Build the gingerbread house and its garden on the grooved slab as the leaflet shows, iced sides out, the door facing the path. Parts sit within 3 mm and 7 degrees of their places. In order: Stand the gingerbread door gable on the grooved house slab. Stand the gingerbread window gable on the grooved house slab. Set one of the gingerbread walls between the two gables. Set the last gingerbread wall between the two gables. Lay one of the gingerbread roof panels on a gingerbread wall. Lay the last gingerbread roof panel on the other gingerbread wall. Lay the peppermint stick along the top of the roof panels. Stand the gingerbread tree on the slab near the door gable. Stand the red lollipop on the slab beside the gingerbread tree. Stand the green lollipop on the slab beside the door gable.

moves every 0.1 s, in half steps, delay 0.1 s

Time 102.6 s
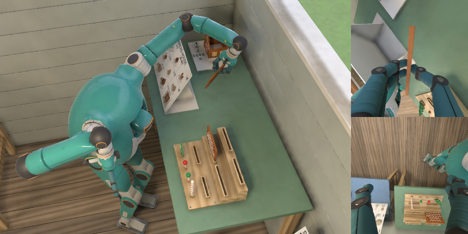C549 R431798436500600500471500596126t500416640i512583641m488583641e364771431 L548830615464590525572544447001t500509645i512491647m488490646e507776642

L505502606507520507500e479502529
L502504605507520510500e477508530
L502500605506518508500e479504526
L501498608507518507500e477498523
L500496607508520509500e482500520
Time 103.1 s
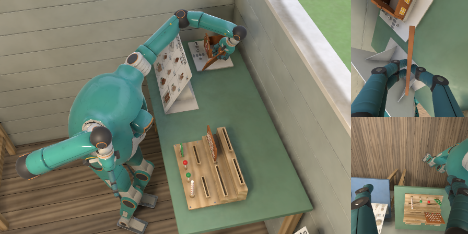C549 R431798436500600500471500596126t500416640i512583641m488583641e364772431 L549830645463585537558552438001t500509645i512491647m488490646e501777650

L499494605508520509500
L499492605507518507500
L500488607506518508500
L499482605506518508500
L498478603507518507500
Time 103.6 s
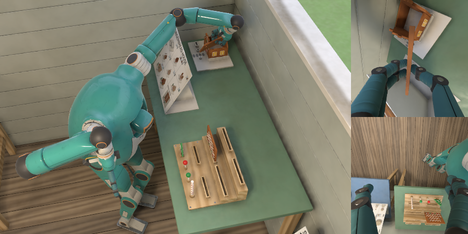C549 R431798436500600500471500596126t500416640i512583641m488583641e364771431 L549827675463580547542560432001t500509645i512491647m488490646e497779656

L498480603507518507500t500478488i500522488
L501488604507518507500
L504506604507518507500
L507524602507518507500
L512542596507518507500
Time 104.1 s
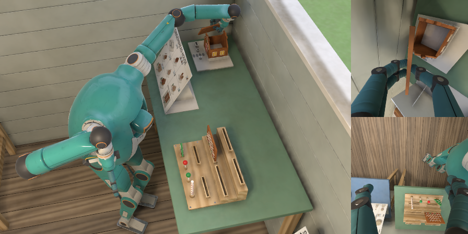C549 R431798436500600500471500596126t500416640i512583641m488583641e364771431 L550826703465575557527566430001t500509645i512491646m488490646e496782658

L515556586507518507500
L516566574507518507500
L515572558506518505500
L515564521
L513546487500504500500
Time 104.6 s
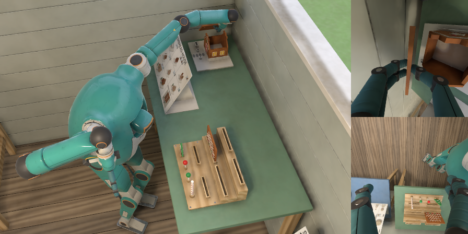C549 R431798436500600500471500596126t500416640i512583641m488583641e364772431 L553843721469569565512571430001t500509645i512491646m488490646e502791656

L508524480
hold
hold
hold
L502504496503500498500
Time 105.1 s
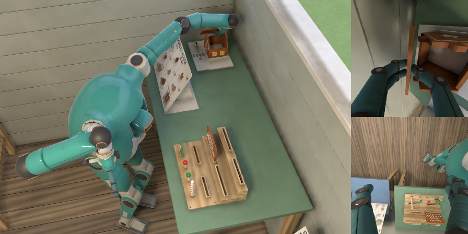C549 R431798436500600500471500596126t500416640i512583641m488583641e364771431 L554846719469570565512571430001t500509645i512491646m488490646e502792655

L503506493506500498500
L502504492506500498500
L502504492504500499500
L502508492
L503510491502500499500
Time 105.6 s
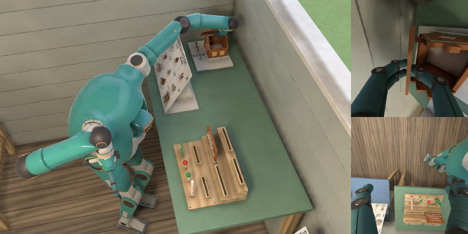C549 R431798436500600500471500596126t500416640i512583641m488583641e364771431 L554848717470567568513573433001t500509645i512491646m488490646e502791656

L503508491
L502506492
L502510492
L502512489
hold
